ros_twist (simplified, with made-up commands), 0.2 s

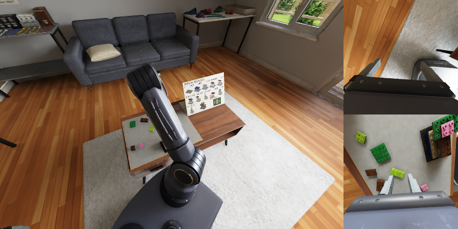R 455 -356 559, -1 0 -100, -81 59 1, 38. L 421 437 597, 0 0 -100, 0 -100 0, 110. Base. Head -49 50. Camera 23 -57 1244, 42 -48 -77, -75 -66 0

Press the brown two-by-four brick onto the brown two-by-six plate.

right_twist: {linear: {x: 0.242, y: 0.008, z: -0.021}, angular: {x: -0.01, y: -0.02, z: -0.45}}
right_gripper: {position: 0.038}
left_twist: {linear: {x: 0.000, y: 0.000, z: 0.000}, angular: {x: 0.00, y: 0.00, z: 0.00}}
left_gripper: {position: 0.110}
cmd_vel: {linear: {x: 0.000, y: 0.000}, angular: {z: 0.00}}
head: {pan: 0.00, tilt: 0.00}
